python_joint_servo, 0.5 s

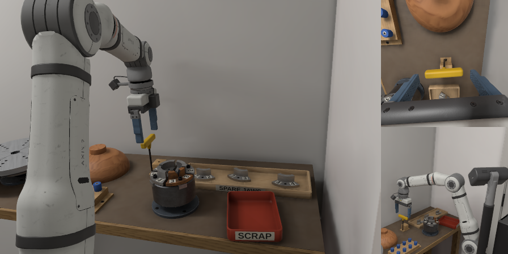R joints -11 18 91 0 72 -82, 570 103 137, -1 -1 -100, 100 7 -1, 101. Torso joints 396. Camera -198 -310 438, 89 32 -32, 31 -95 -8
arm.servo_j([-0.200, 0.317, 1.586, -0.005, 1.250, -1.434])
arm.gripper.move(0.101)
torso.move(0.396)

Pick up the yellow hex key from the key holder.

arm.servo_j([-0.198, 0.333, 1.638, -0.005, 1.180, -1.440])
